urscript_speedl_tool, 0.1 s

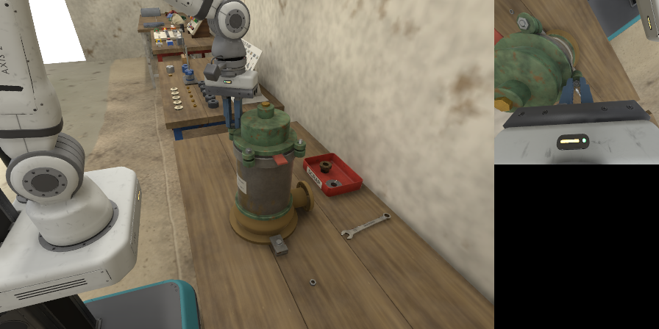R -38 289 590, 0 100 0, -96 0 27, 12. Base. Camera 582, -1 58 82, 100 2 0

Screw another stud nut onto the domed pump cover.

speedl(in_tool([0.002, -0.004, 0.000, 0.00, 0.00, 2.06]), a=5)
rq_move(255)
set_base([0.000, 0.000, 0.00])
